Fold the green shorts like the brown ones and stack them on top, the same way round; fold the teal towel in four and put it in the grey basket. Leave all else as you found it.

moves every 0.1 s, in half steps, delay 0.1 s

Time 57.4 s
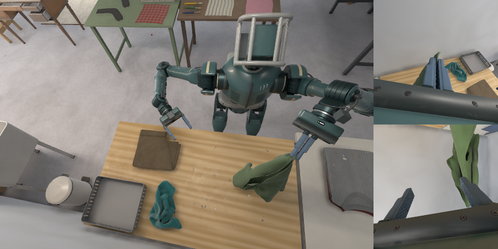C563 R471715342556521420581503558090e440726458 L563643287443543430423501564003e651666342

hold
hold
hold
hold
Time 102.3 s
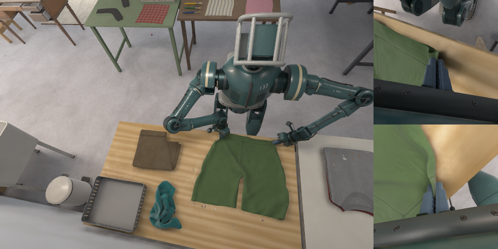C563 R527805369507598481438519576003e456723360 L610805355455589508588546485003e691715380

hold
hold
hold
hold
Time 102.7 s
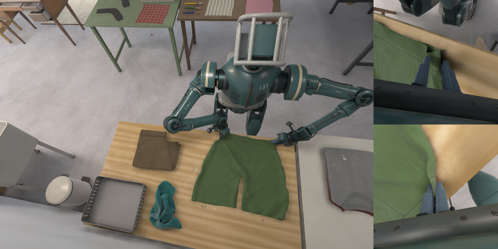C563 R527805369506598481438519576003e456723360 L610805355455589508588546485025e691715380

hold
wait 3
L507492499
L518480496500500500505
L530464490
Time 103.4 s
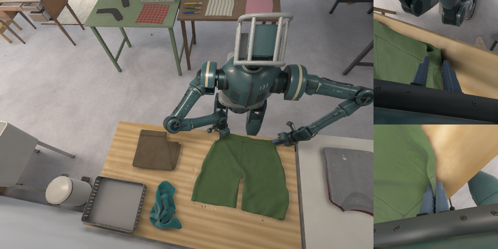C563 R527805369506598481438519576003e456723360 L611803355455589508588545485025e692715380

L537452485500498500504
L531454483504488499500
L522462480510476496500
L517468474511468494500
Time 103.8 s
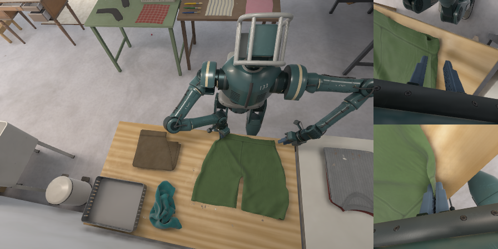C563 R527805369506598481438519576003e456723360 L618794351456589507589545491032e693706385

L512472470511466494503
L512476467513466496500
L511480463511468494500
L507480462511468494500
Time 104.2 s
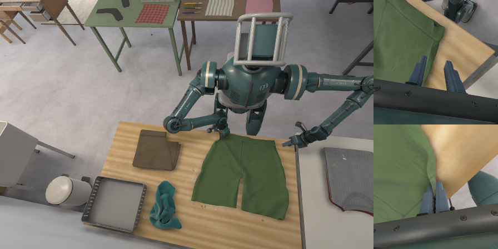C563 R527805369506598481438519576003e456723360 L621788344458591504590541518035e694703387

L502480460511468494503
L502482460511468494500
L502482463513466496500
L501480465513466496500
